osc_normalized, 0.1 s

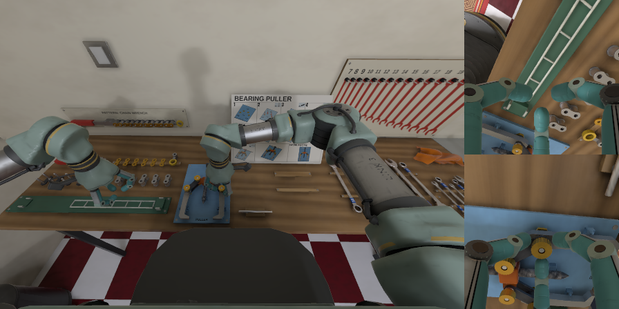R 430 42 50, 0 0 -100, -91 42 0, 31, tips 0 -23 147, 20 12 147, -20 12 146. L 379 378 101, 0 0 -100, 49 87 0, 24, tips 0 20 133, 17 -10 133, -17 -10 133. Base. Head 0 46. Camera 121 3 559, 69 0 -73, 0 -100 0

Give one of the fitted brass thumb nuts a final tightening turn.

[0.000, 0.000, 0.000, 0.000, 0.000, 0.000, 0.68, 0.000, 0.021, 0.000, -0.017, -0.010, -0.006, 0.014, -0.007, 0.000, 0.000, 0.000, 0.000, 0.000, 0.000, 0.000, 0.66, 0.000, 0.000, 0.000, 0.000, 0.000, 0.000, 0.000, 0.000, 0.000, 0.000, 0.000, 0.000, 0.000, 0.000]
